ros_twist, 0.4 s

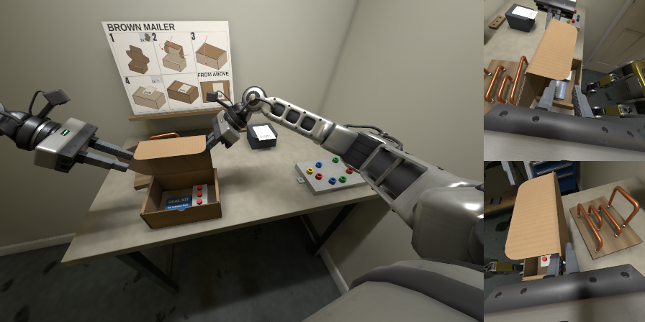R 520 -64 173, 12 76 -64, 99 -16 0, 6. L 485 121 217, -12 -76 -64, -99 16 0, 32. Base. Head -22 42. Camera 117 -31 472, 69 -28 -67, -37 -93 0

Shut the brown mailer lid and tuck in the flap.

right_twist: {linear: {x: 0.000, y: 0.000, z: 0.000}, angular: {x: 0.00, y: 0.00, z: 0.00}}
right_gripper: {position: 0.000}
left_twist: {linear: {x: 0.165, y: 0.056, z: 0.022}, angular: {x: 0.01, y: 0.00, z: 0.00}}
left_gripper: {position: 0.000}
cmd_vel: {linear: {x: 0.000, y: 0.000}, angular: {z: 0.000}}
head: {pan: 0.00, tilt: 0.00}
